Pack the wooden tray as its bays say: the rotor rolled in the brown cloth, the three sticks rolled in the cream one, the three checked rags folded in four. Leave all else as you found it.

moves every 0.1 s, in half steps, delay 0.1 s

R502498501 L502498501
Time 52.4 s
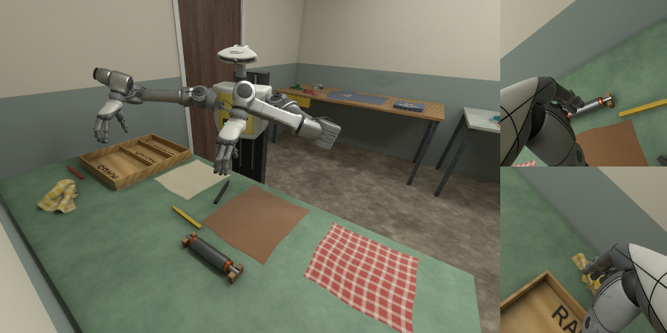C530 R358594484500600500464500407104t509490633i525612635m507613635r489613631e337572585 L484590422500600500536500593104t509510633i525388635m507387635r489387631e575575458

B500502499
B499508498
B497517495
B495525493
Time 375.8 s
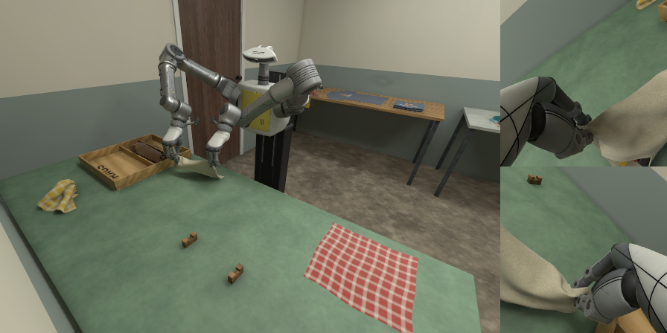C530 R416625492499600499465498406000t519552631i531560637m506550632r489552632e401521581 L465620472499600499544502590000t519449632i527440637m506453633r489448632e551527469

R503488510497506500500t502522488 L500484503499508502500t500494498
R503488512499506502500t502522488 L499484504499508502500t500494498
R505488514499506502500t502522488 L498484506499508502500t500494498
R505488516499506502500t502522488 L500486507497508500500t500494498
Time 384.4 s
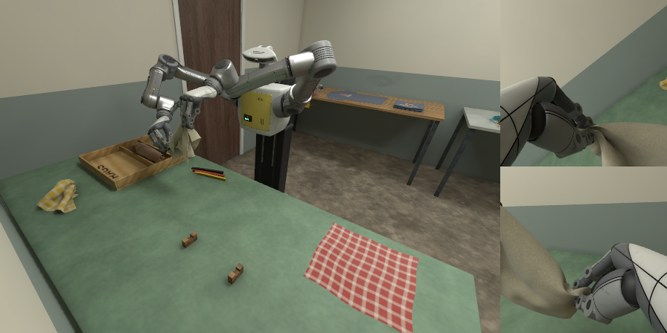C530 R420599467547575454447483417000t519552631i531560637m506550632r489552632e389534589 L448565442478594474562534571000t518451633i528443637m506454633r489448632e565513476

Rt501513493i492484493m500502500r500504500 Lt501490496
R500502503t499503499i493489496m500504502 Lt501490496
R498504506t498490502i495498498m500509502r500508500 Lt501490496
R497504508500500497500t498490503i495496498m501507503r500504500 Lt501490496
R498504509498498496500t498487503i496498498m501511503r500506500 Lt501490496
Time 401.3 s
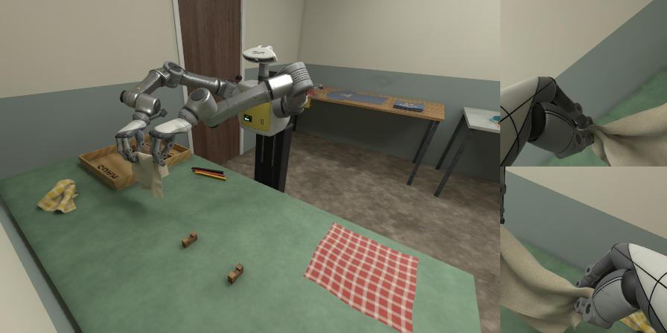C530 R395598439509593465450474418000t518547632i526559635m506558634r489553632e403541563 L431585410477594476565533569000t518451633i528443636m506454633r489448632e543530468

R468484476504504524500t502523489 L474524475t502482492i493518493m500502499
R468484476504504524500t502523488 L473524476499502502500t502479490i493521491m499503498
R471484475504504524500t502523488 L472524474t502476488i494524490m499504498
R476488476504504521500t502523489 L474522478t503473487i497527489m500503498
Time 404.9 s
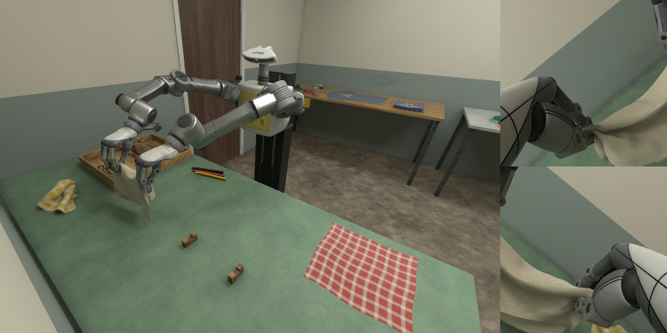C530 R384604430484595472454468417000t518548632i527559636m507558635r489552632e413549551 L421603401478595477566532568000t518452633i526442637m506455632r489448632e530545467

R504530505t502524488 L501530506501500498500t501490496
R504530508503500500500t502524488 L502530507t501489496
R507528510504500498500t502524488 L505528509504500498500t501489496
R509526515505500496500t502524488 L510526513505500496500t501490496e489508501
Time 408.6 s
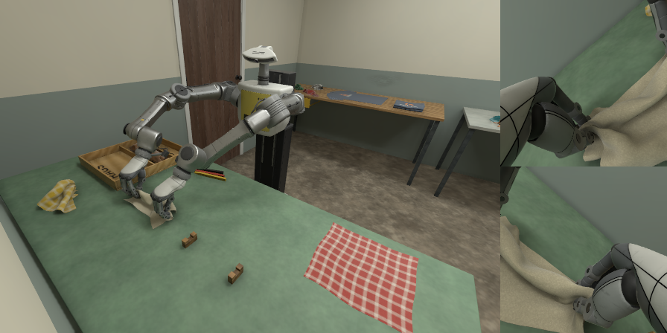C530 R390639438495600492452490413000t518548632i527559636m507558635r489552632e412564548 L427639409493600493569510572000t518451633i527442637m506455632r489448632e525557466

R508506516504500498500t502524488 L511506516504500495500t501490496
R519504525504500498500t502524488 L517502523502500497500t501490496
R519502527t502524488 L519500525504500498500t501490496
R519500525503500500500t502524488 L519500525t501490496e506488499
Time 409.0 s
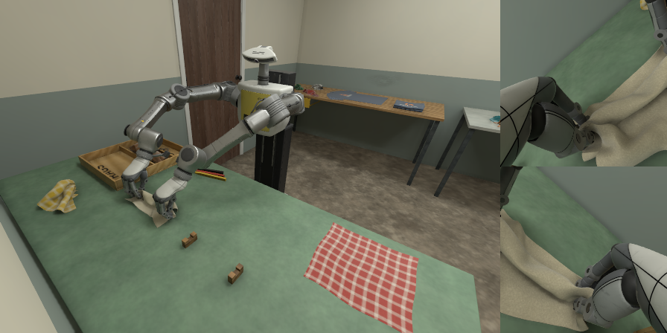C530 R392640441497600495451494413000t518548632i527559636m507558635r489552632e412565548 L430640413496600496569506572000t518451633i527441637m506455632r489448632e525557466

R517500523t502524488 L516500525501500498500t501490496e506490499
R517500523t502524488 L517500523t501490496
R519500525502500497500t502524488 L517500523501500498500t501490496
R519500525t502524488 L517500523t501489496
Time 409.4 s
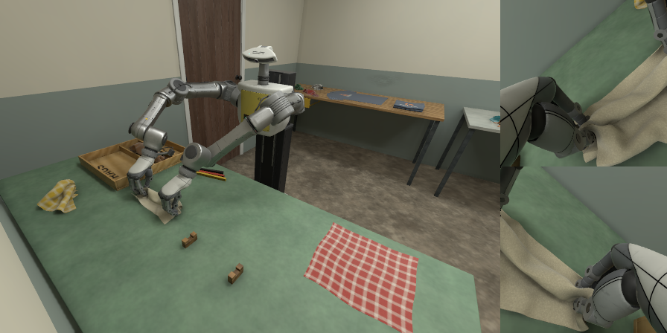C530 R395640445497600496451495413000t518548632i527559636m507558635r489552631e410559551 L433640417497600496569505572000t518451633i526441637m506455632r489448632e529554465

R516500525t502524488 L517498523501500498500t501490496
R517500523503500500500t502524488 L517498523t501490496
R517500523t502524488 L517498523501500498500t501490496
R517502523t502524488 L517500523504500498500t501490496
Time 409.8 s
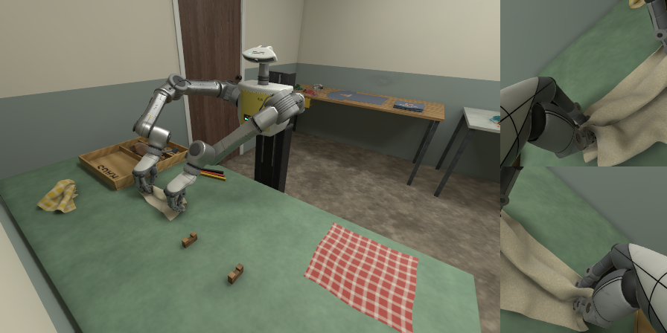C530 R399640450498600497451496413000t518548632i527559636m507558635r489552631e409554553 L436640422498600497569504572000t518451633i526441637m506455632r489448632e533552464

R517500523t502524488 L516500522t501490496
R517500523503500500500t502524488 L516498522501500498500t501490496e504492501
R516502525504500498500t502524488 L517498523t501490496
R517500523t502524488 L516498522501500498500t501490496
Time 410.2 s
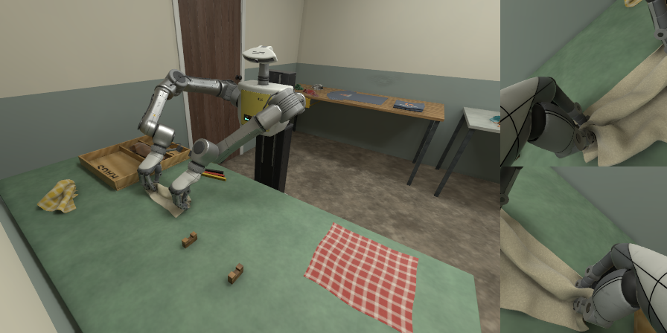C530 R402640454498600498451497413000t518548632i527559636m507558635r489552632e409549554 L440640426498600498569502572000t518451633i526441637m506455632r489448632e537550463

R511500516t502524488 L511500516t501490496
Rt502524488e502504497 Lt501490496
Rt502524488 Lt501490496
Rt502524488 Lt501490496
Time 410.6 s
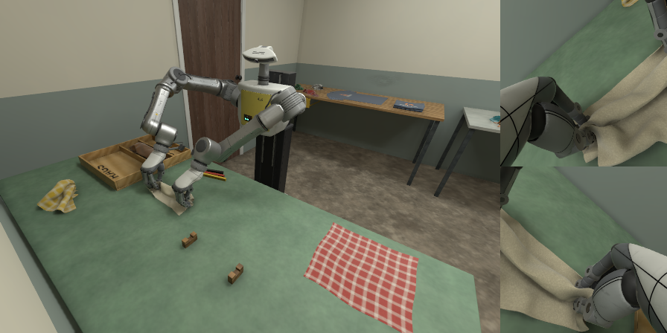C530 R404640457499600498451498413000t518548632i527559636m507558635r489552631e409546555 L441640428499600499569502572000t518451633i526441637m506455632r489448632e539549463

Rt502524488 Lt501490496
Rt502524488 Lt501490496
Rt502524488 Lt501490496
R502494501t502524488 L500492500t501490496
R500482500t502524488 L500480500t501490496
R500472500t502524488 L500472500t501490496
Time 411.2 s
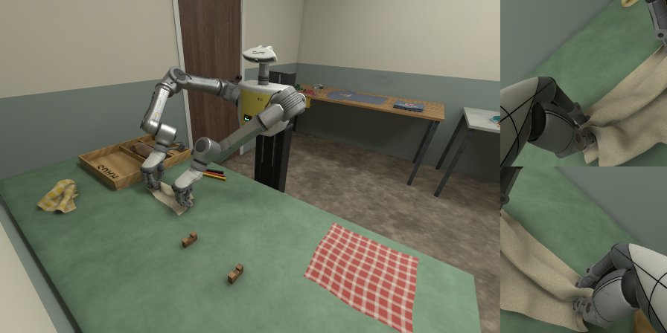C530 R404640456499600499451498413000t518548632i527559636m507558635r489552631e409546555 L441640428499600499569501572000t518451633i526441637m506455632r489448632e538549463

R499472502t502524488 L499472502t501490496
R502480504t502524488 L502480504t501490496
R505492506t502524488 L505492506t501490496
R509498512t502524488 L507498510t501490496
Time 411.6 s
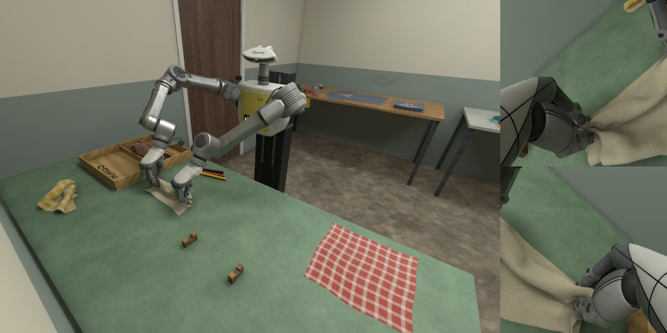C530 R403635456499600499451498413000t518548632i527559636m507558635r489552631e409544556 L441635428499600499569501572000t518451633i527441637m506455632r489448632e539546464

R512498517t502524488 L512498517t501490496
R516498522t502524488 L517498523t501490496
R519500525t502524488 L518500526t501490496e508498499
R517502523t502524488 L516504525t501490496e506498499
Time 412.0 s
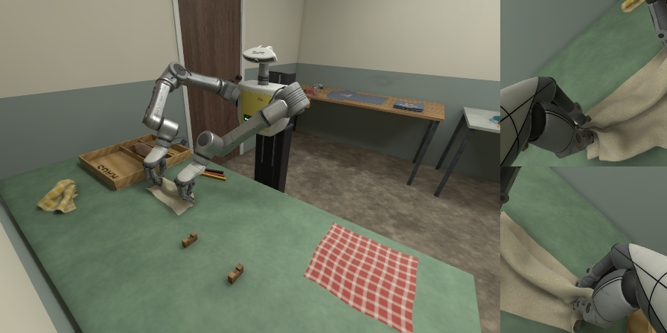C530 R406636460499600499451498413000t518548632i527559636m507558635r489552631e409540557 L444635432499600499569502572000t518451633i527441637m506455632r489448632e542545463

R514504521t502524488 L514504521t501490496
R513508520t502524488 L514508518t501490496
R513510520t502524488 L512512517t501490496
R511508516t502524488 L510510513t501490496
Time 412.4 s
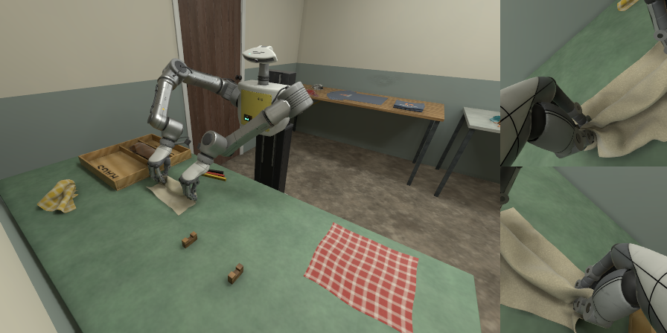C530 R409637464499600498451498413000t518548632i527559636m507558635r489552631e410537558 L447637435499600499569502572000t518451633i527441637m506455632r489448632e545545463

Rt502524488 Lt501490496
Rt502524488 Lt501490496
R500500503t502524488 Lt501490496
Rt502524488 Lt501490496
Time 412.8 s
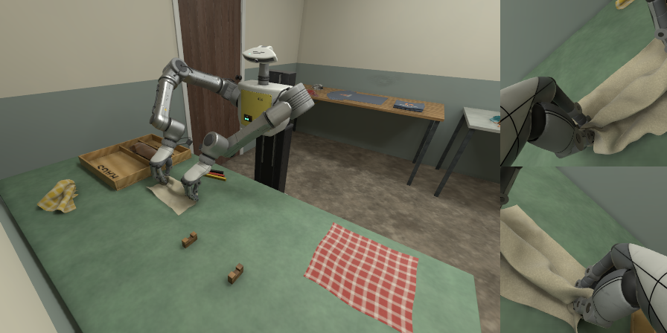C530 R410638465499600499451498413000t518548632i527559636m507558635r489552631e411536557 L448638436499600499569501572000t518451633i527441637m506455632r489448632e546546462

Rt502524488 L500498503t501490496
Rt502524488 Lt501490496
R502502504t502524488 L502502504t501490496
R504506505t502524488 L502506504t501490496
R504508505499500502500t502524488 L504508505499500502500t501490496
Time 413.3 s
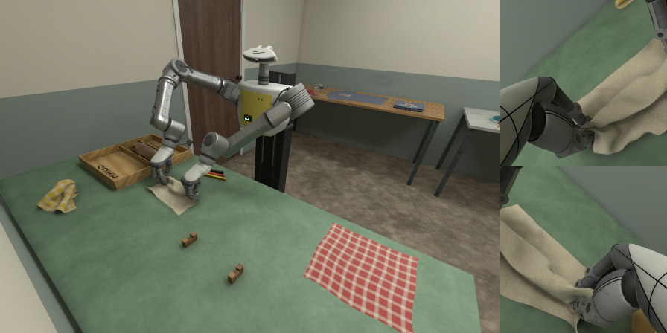C530 R410639465499600499451498413000t518548632i527559636m507558635r489552631e411536557 L448639437499600499569501572000t518451633i527441637m506455632r489448632e546546462

R504508505497500500500t502524488 L502508507t501490496
R504508505t502524488e493516500 L504508505499500502500t501490496
R502508507499500502500t502524488e487522500 L502508504t501490496
R501508506t502524488e490520500 Lt501490496
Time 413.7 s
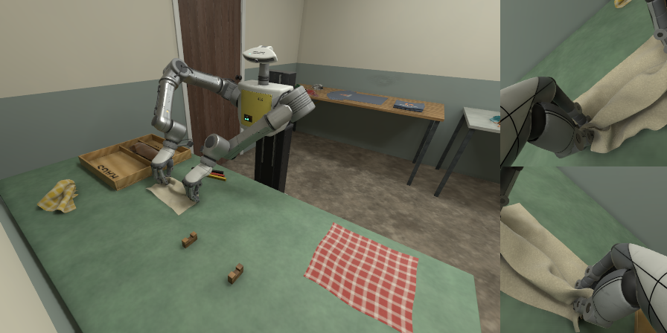C530 R411640466499600497451497413000t518548632i527558636m507558635r489552631e411537557 L448641437498600498569503572000t518451633i526441637m506455632r489448632e546548461

Rt502524488e497514498 Lt501490496
Rt502524488 Lt501490496
Rt502524488 L500500503t501487495i495517494
Rt502524488 Lt501484493i495519492m500500501
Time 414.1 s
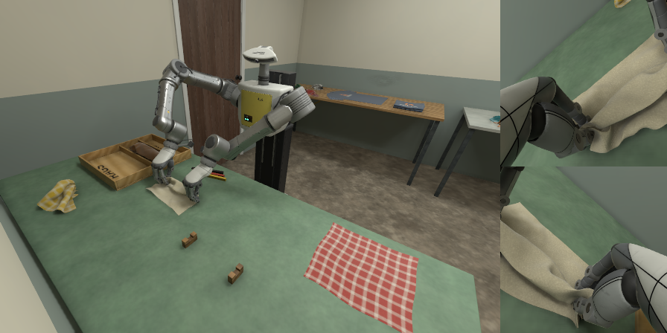C530 R411640466498600497451496413000t518548632i527558636m507558635r489552631e410538557 L448641437498600498569503572000t518451633i526441637m506455632r489448632e547549461

Rt502524488 Lt502481492i495521492m500501500
Rt502524488 Lt501484493i495519492m501500500
Rt502524488 Lt500491496i496516494m501498501
Rt502524488 Lt501490496m500498501
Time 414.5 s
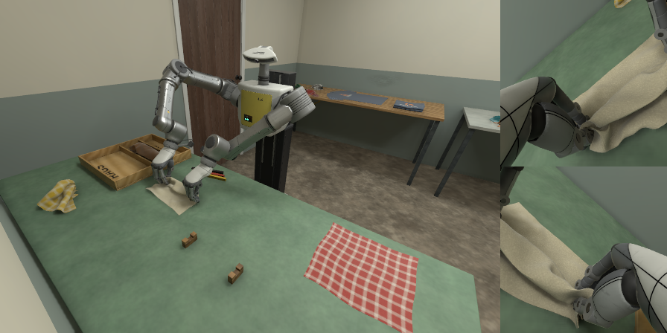C530 R411640466498600497451496413000t518548632i527558636m507558635r489552631e410538557 L448641437498600498569503572000t518451633i526440637m506455632r489448632e547549461

Rt502524488 Lt501490496
Rt502524489 Lt501488496i495517494
R501504506t501518492i495486494m499493497r500502500 L502500504t500492497i496513495m500496501r500498500
R502504507t500505498i497494497m499498499r500505500 L504500505t500498499i497508497m501493502r500497500
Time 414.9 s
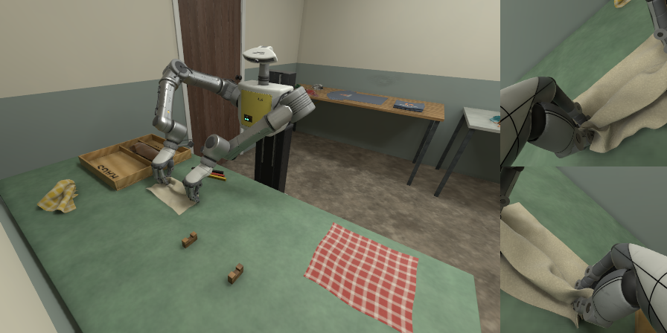C530 R411640466498600497451496413000t518548632i527559636m507558635r489552631e410538557 L448641438498600498569503572000t518451633i526441637m506455632r489448632e547549461

R501504508t498492501i498503499m500504500r500510500 L505500506t499507501i498501498m501489503r500493500
R503504510t499493502i499501499m500502500r500506500 L505500506t499505502i498504498r500497500
R503502510t498490502i499504500m500505501r500507500 L505500506t498510502i498502497m500491502r500495500
R504500508t498491502i500504500r500503500 L505500506t498510503i499504498m500489504r500498500
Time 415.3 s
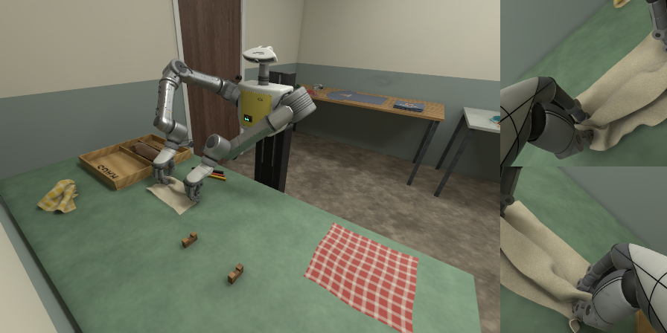C530 R411641467498600497451496413001t517543633i525561635m506560635r489561631e410537557 L449641438498600498569503572000t518451633i526438637m506450632r489443631e548549461

R504502508t498487501i500506500m500506500r500506500 L505500506t497514502i499501497m500490503r500495500
R503502510t498491502i500501501m500501500r500502500 L505500506i499500499r500498500
R503502510t498489501i500503500m500503500r500504500 L505500506t498511500i500495500m500495500r500495500
R503502510t498490501i500502500 L504502508i500497501m500497500r500498500
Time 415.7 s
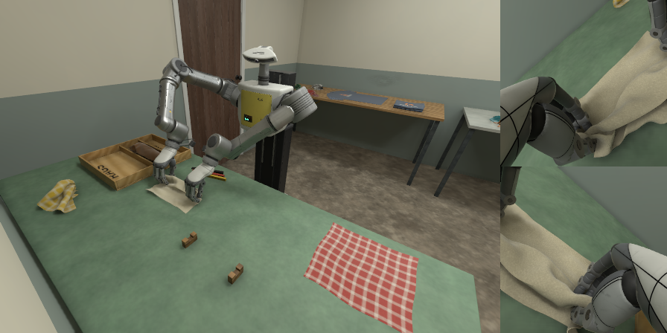C530 R412641468498600497451496413014t516535634i525566636m506565635r489566631e411536558 L450641439498600498569503572007t516462634i524440634m506439635r489438631e548549461

R503504510t498488500i500506500m500506500r500505500 L504502508t498510500i501494501m500495500r500495500
R503504510t499492501i500502500m500502500r500502500 L505500506
R505504509t499491500i500504500m500504500r500504500 L505500506t498510500i500494500m500494500r500494500
R505504509 L505502506t499506500i500496500m500496500r500496500
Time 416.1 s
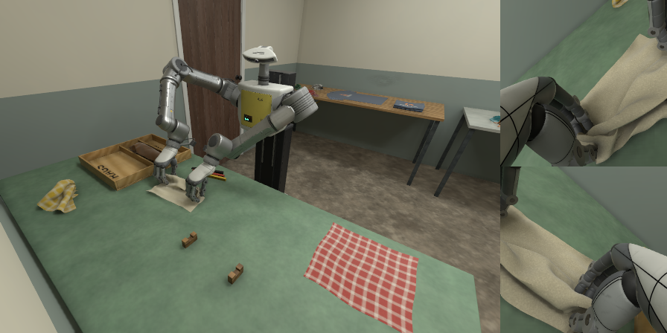C530 R413641469498600497451497413026t515527634i525570635m506570635r488570631e411535558 L451641440498600498569503572021t515471634i525434635m506434635r489433631e549549461

R503504510t498490500i500506500m500506500r500506500 L505502506t499507500i500494500m500494500r500494500
R503504510t499493500i500503500m500503500r500503500 L505500506
R503504510500500500500t498491500i500505500m500505500r500505500 L505500506t499509500i500494500m500494500r500494500
R503504510i500503500e490512503 L505500506
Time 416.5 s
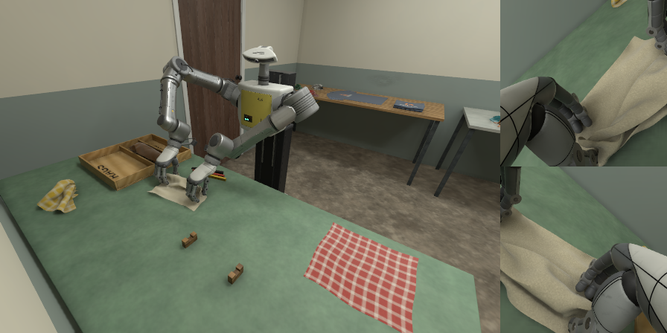C530 R414641470498600497451497413037t514522633i525575635m506575635r488575631e411535558 L452641442498600498569502572033t514476634i525427635m506427635r489427631e550549461

R503502510t498490500i500506500m500506500r500506500 L505500506t499508500i500494500m500494500r500494500
R503502510t499493501i500503500m500503500r500503500 L505500506r500496500
R504504508t499492500i500505500m500505500r500505500 L505500506t499508500i500494500m500494500r500494500
R504504508500500500500i500503500r500503500 L505500506t499505500r500497500e494498501
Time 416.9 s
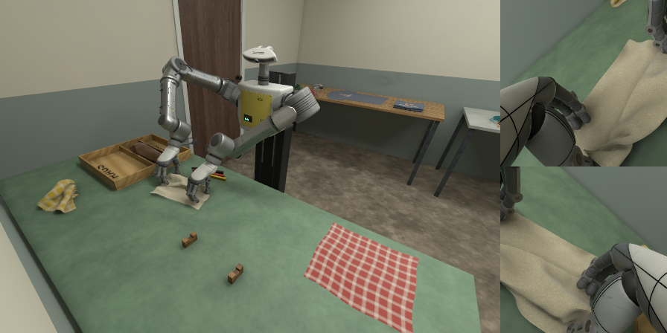C530 R414641471498600498451497413049t513515634i525581635m506580635r488581631e410535559 L453641442498600498569503572047t513484633i525421635m506421635r489420631e551549461

R504504508t499492500i500506500m500506500r500506500 L505500506t499507500i500494500m500494500r500494500
R503504510t499495500i500503500m500503500r500503500 L504500508t499504500i500497500m500497500r500497500
R503502510t499493500i500505500m500505500r500505500 L504500508t499506500i500495500m500495500r500494500
R503502510t499495500i500502500m500502500r500502500 L505500506t499504500i500497500m500497500r500497500
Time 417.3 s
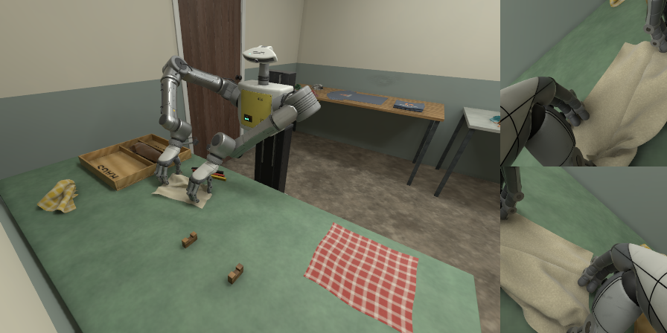C530 R415641473499600498451498413059t512511633i525586635m506586636r488587631e410534559 L454641444498600498569502572058t512489633i525415635m506415635r489414631e551548461

R504504508t499492500i500505500m500505500r500505500 L505500506t499506500i500495500m500495500r500495500
R504502508t498490500i500507500m500507500r500507500 L504500505t499509500i500493500m500493500r500493500
Rt498490499i500508500m500508500r500508500 L502500504t498510499i500492500m500492500r500492500
Ri500505500
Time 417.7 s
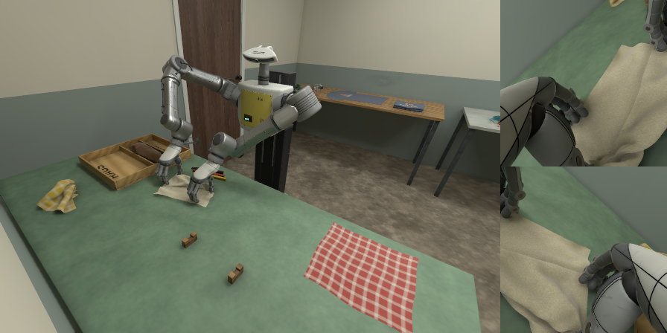C530 R416641474499600498451498413074t511503634i525593636m506593636r488594632e410533560 L455641444498600498569502572072t511496634i525407635m506407635r489407632e552548461

Rt500498500 Lt499504500
R500502503t500503501i500498500m500498500r500498500 L500500503500500500500t500501500
Rt500511501i500494500m500496499r500494500 Li500502500r500501500
Rt501519501i499491500m500494500r500493500 Lt500494501i500504500m500502500r500504500
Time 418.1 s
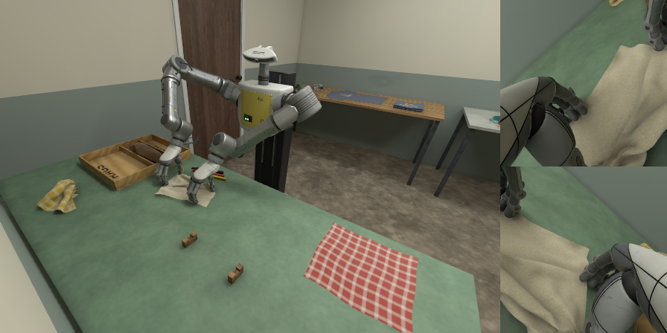C530 R416641474499600498451498413078t510501634i525595636m506595635r488596631e410533560 L455641444499600499569502572079t511499633i525404635m506404635r489403632e552548461

Rt501520500i499491500m500495500 Lt500489501i500507500m500504500r500507500
Rt501513500i500495500m500496500r500495500 Lt500489501r500506500
Rt500507499i500496499m500495499r500493500 Lt500493500m500503500r500505500
Rt500503500i500496500m500494500r500491500 Lt500496500i500502500m500503500r500505500
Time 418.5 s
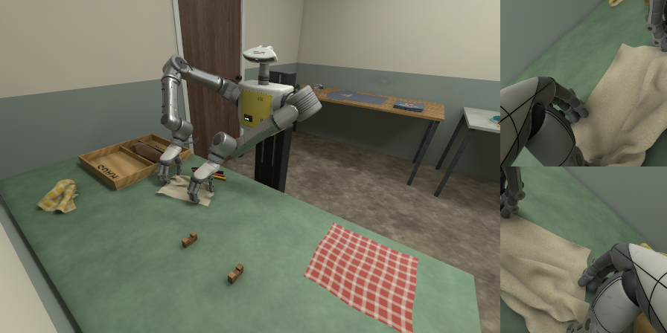C530 R416641474499600498451498413055t513516634i524585635m506589635r488588631e410533560 L455641445499600499569502572067t512492634i525410635m506407635r489410632e552548461

Rt500502500r500493500 Lm500503500r500505500
Rt500502500m500497500r500495500 L499500502i500502500
Ri501499500m500497500r500496500 Lm500502500r500502500
Lt500498500r500502500
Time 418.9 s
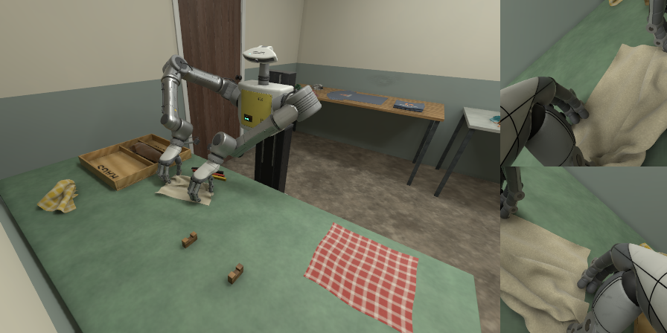C530 R416641474499600498451498413051t513516634i524582636m506583635r488579632e410533560 L455641445499600499569502572063t512491634i525412635m506410635r489415632e552548461

Rr500498500
Ri500499500m500499500 Lm500501500
R499500502t500502500 L499496502r500501500
R498482499t499500500i500502500m500502500r500504500 L499480502t500499500i500499500m500499500r500498500
R499462494499498502500t500501500r500506500 L500464500t500499500i500498500m500499500r500495500
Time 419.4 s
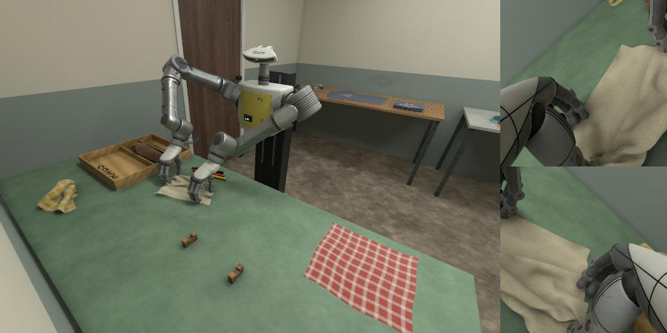C530 R416641474499600498451498413049t513516634i525581635m506581635r488577631e410533560 L455641445499600499569502572061t512490634i525413635m506412635r489417632e552548461

R501464486500492500500t500497500i500507500m500507500r500511500 L503466500500492500500t500499500i500497500r500493500
R500482477500486500500t500501500i500503500m500503500r500506500 L507482498500482500500t500498500i500501500m500502500r500497500
R493496460500482500500t500499500i500503500m500503500r500505500 L510496493500476500500t500497500m500501500r500502500
R489500446500480500500t500502500i500499500m500498500r500499500 L513500487501474498500t501490500i500506500m500502500r500506500e485496503
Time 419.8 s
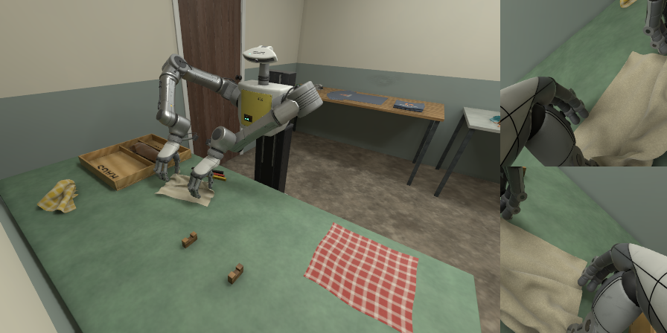C530 R416635470498600499457498410055t513515634i525586635m506586635r488586632e409533561 L456636444498600499563502578061t512488634i525412635m506412635r489411632e553544462

R489500439498478499500 L518498483501472498500t500497500i500502500m500502500r500502500
R489498439498478499500t500502500i500498500m500499500 L519496485500472497500t501496500i500503500m500505500r500502500
R490498447498480499500i500499500r500497500 L517496488500474497500i500503500m500505500r500502500
R492498458498480499500t500507500i500496500m500498500r500496500 L513498490500476500500t500493499i500504500m500501500r500504500
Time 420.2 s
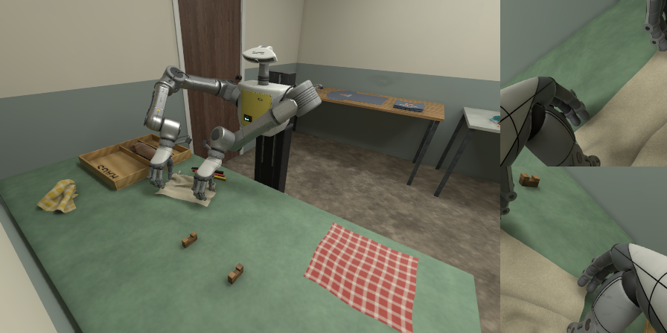C530 R413635456499600500472499404052t513517634i525585635m506585635r488586632e405545559 L459636440499600500546501589051t513482634i525416635m506415635r489415632e552543462

R496500476498484499500t500501500i500499500m500499500r500499500 L508500493500480500500t500499500i500501500m500501500r500501500
R499502492498490499500t500501500i500499500r500499500 L504502498498488499500t500498500i500501500m500501500r500501500
R500504500t501511498i499493499m500496499 L500504503498494499500t500490498i499506499m500505499
R500510503t500501500i500498500m500499500 L502508504t500501500i500501500m500501500
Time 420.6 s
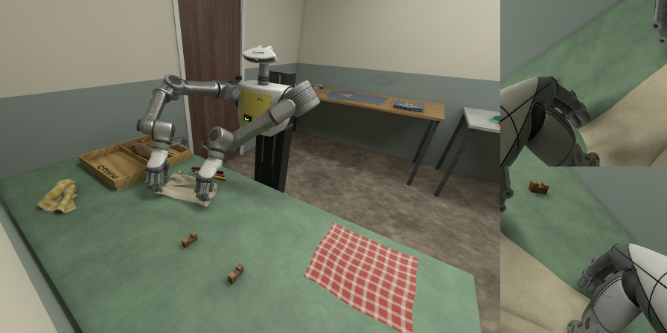C530 R412636451500600500482500402047t514520634i525583635m506584635r488583632e404555557 L461636438499600499535501594045t514479634i525419635m506418635r489418632e550544462

R500516503t500502500i500498500m500499500 L500514503
R500520503t499494501i500502501m500500501 L502518501t499506501
R500522503i500502500 L502520501e486512499
R500522503i500501500 L500520503i500499500
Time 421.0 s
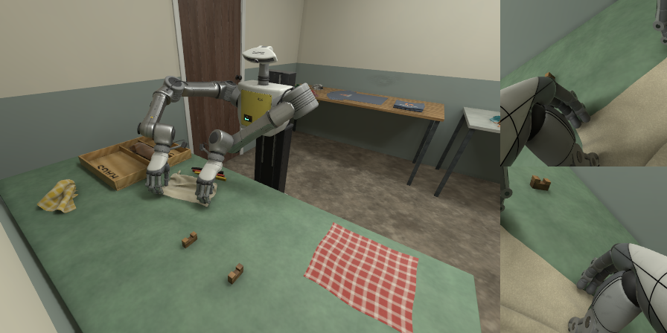C530 R412639451500600499482499402043t514522634i525580636m506582635r488583632e404557557 L461640439500600499534501594045t514480634i525419635m506418635r489418632e549546462

hold
R502506504
L499506502
Lm501501500
Rt500501500i500498500m500498500r500498500 Lt500499500i500501500r500502500
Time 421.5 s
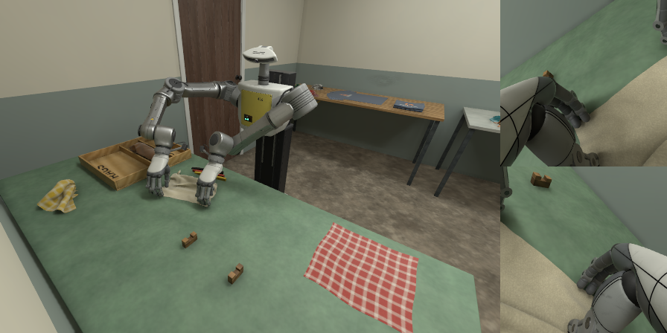C530 R412641451500600499482499402044t514521634i525581636m506582635r488582632e404559556 L461641439500600499534501594045t514480634i525419635m506418635r489418632e548546462

Rt501505500i500494500m500495500r500494500 Lt501495500i500504500m500504500r500506500
Rt501508500i500491500m500491500r500491500 Lt501492500i500508500m500508500r500509500
Rt502511500i500490500m500490500r500490500 Lt502489500i500510500m500510500r500510500
Rt502511500i500494500m500495500r500494500 Lt502489500i500510500m500510500r500506500
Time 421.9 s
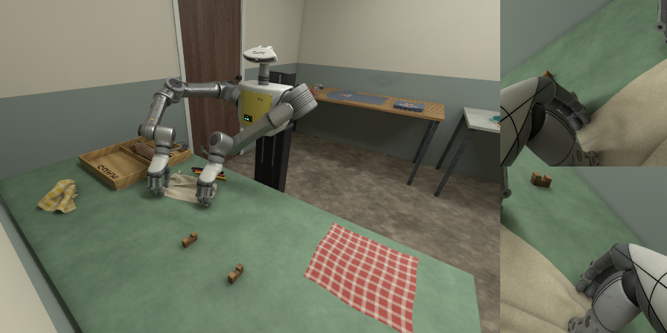C530 R412641451500600499482499402033t514524634i525574636m506574635r488575632e404559556 L461641439500600499534501594035t514476634i525425635m507425635r489426632e548547462

Rt501504500i500495500m500495500r500494500 Lt501491500i500504500m500504500r500505500
Rt501504500m500496500 Lt500497500i500504500m500504500
Rt500501500m501500500r500496500 Lt500497500
Rt501514497i499492498m500497499r500495500 Lt500494498i499504499r500504500
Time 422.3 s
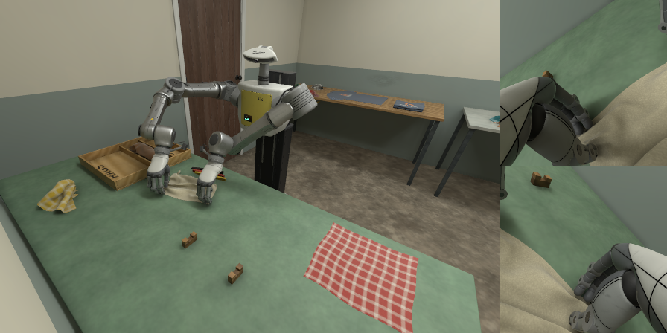C530 R412641451500600499482499402021t515530634i525568636m506568635r488568632e404559556 L461641439500600499534501594020t515468634i525432635m507432635r489432632e548547462

Rt503525492i498486495m500494497r500495500 Lt502482494i499509497m499505498r500505500
Rt502525491i498487495m499493497 Lt503474491i498513495m499507497
Rt500511496i500494498m500496499r500497500 Lt501483494i499509497m500505498
Rt500510496 Lt500487495i499508498m500503499r500502500
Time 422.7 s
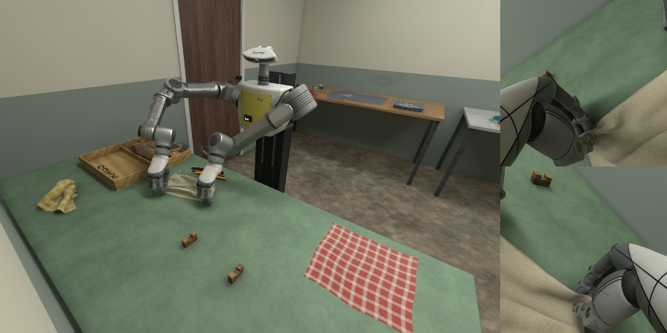C530 R412642451500600499482499402001t518544631i524560633m506563633r488562632e404559556 L460642438500600499534501594001t518455630i524439633m506437633r489437632e548547462

Rt501517492i499489496m500496499 Lt501483493i499511497m500505499
Rt501519491i498487495m500495498r500498500 Lt501482492i499512496m500506498r500502500
Rt501520491 Lt501480491i498513495m500506498r500502500
Rt501520491m500494498 L500502503t502480491m500507498r500503500
Rt502520491i498486495r500499500 Lt502480491i498513495
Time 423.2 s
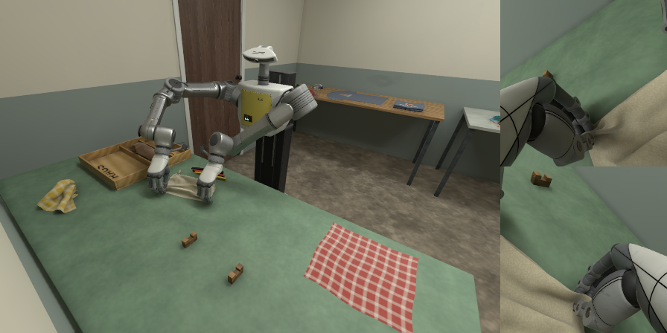C530 R412642451500600499482499402000t518545631i525560634m507562633r489559632e404559556 L461642438499600499534501594000t518455631i524439634m506439634r489440632e548547462

Rt502520491 Lt502480491
Rt501520492r500499500 Lt501481492r500501500
Rt501519492i497487495m499494498r500498499 Lt501483493i498512496
Rt501517494i497488496m499494499 Lt501484494i498511496m499506498r500501500
Rt501515494i498489496 Lt501486495i499510497
Rt501513495m500495499r500499500 Lt501487496i499509497m500505499r500501500
Rt500511496i499491497m500496499 Lt500489496i499508497
Rt500508497i499493497m500497499r500499500 Lt500491497i499507498m500504499r500502500
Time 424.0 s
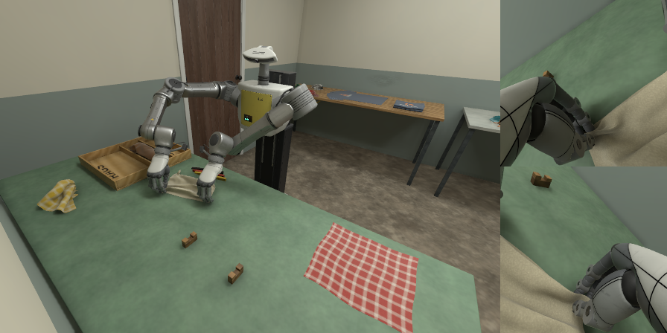C530 R412641451500600499482499402000t518544632i525559635m506560635r489556631e404559556 L461641438499600499534501594000t518456632i525440635m506440635r489443632e548547462

Rt501514495i498490496m500496498 Lt501485494i498511496m500506497
Rt502523490i497484494m500493497 Lt502476489i497515494m500508496
Rt502524489i497484493 Lt502475488i497516493
Rt502524489 Lt502475488
Rt502525488i496484493m499493497r500499500 Lt502475488
Rt502525489 Lt502475488m499509496
Rt502525489 Lt502475488
Rt502525488i495483493m500493497r500499500 Lt502475488
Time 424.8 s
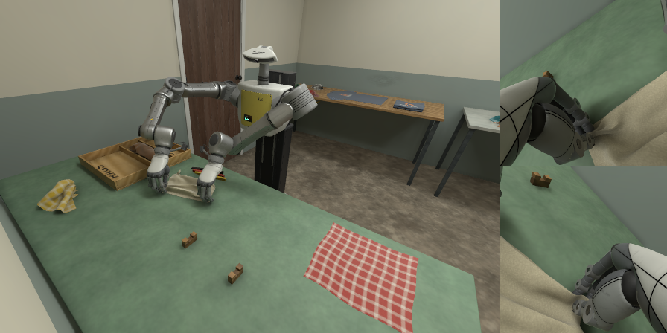C530 R412641451500600499482499402000t518545632i526559635m506559634r489555631e404559556 L461641439499600499534501594000t518456632i524440635m507440635r489445632e548547462

Rt503525488 Lt503475488
R500500503t503525488 L502500501t503475488
R500494503t503525488i497482492m500493497r500499500 L502494501t503475488
R500488503499500502500t503525488i497481492 L500486503t503475488
